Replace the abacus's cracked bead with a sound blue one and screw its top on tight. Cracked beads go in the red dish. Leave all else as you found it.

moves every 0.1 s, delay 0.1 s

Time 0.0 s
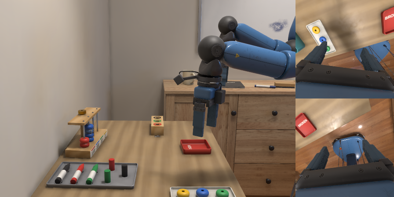C513 R577562582496600499529502596094e653530598 L543578475497600502550500586094e622528491

hold
B501500502
B505500506
L500500500 B511499511
B517499516
B522499522
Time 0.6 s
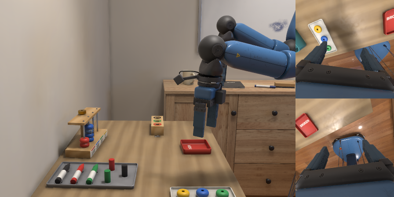C513 R572562579496600499526502597094e647530598 L542577472496600502548500588094e620528490

B526498527
B529498530
B531498533
B533499535
B534499536
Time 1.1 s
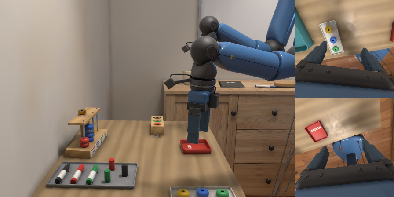C513 R553562570497600499514502599094e626530597 L535578460496600501537500593094e611528487

B535499537
B535498537
B534498535
B531498533
B528499530
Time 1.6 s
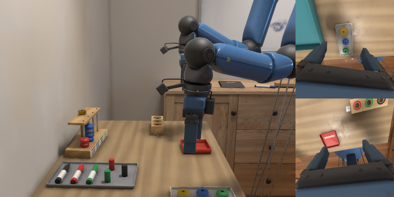C513 R532562556497600498500502600094e601530593 L529578444496600501524500597094e602528482

B524499526
B520499521
B515499517
B511499512
B505499505
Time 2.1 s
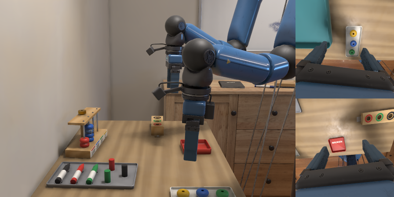C513 R522562547497600498493502600094e588530589 L528578435496600501516500599094e597528479

hold
hold
hold
hold
hold
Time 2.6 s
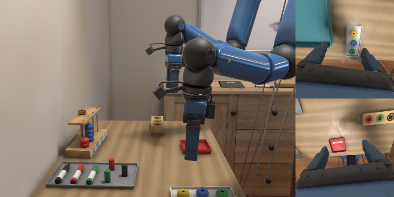C513 R522562547497600498493502600094e588530589 L529577436496600501516500599094e597528479

hold
hold
hold
hold
R493494500499501505482 L497492504499509502460
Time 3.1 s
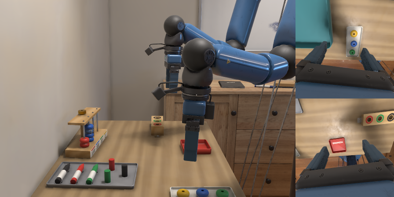C513 R522562547497600498493502600094e587530589 L528578435496600501516500599094e597528479

R484488501498502511500 L491483509498520505460
R476486502497502515500 L486473515497532508460
R469487503497503517500 L482465520494542510460
R462488504498504517500 L480461522491547511471
R456489505500504518500 L479460523490548511500
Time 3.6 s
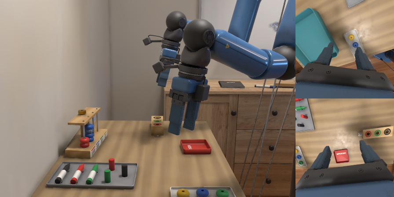C513 R507556548470595494497505600076e588530590 L520562444480598498571515569053e598529482

R451492505501504518500 L479462523488547511500
R447495505501505518500 L478464523486547511500
R444496506502505518500 L477468525483547510500
R444497507503505517500 L475472528482546509500
R445497507503505517500 L474477530480545508500
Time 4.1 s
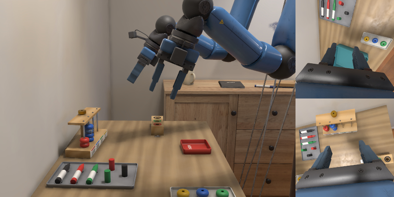C513 R478553551441581501504503600076e580527587 L507543457460592497590539481047e595528485

R448497507503505516500 L472481532479545508500
R459497506503504513500 L471487534478544507500
R472498504502503509500 L470492536477544506500
R486499501 L469495538476544506500
L469497539475543507500
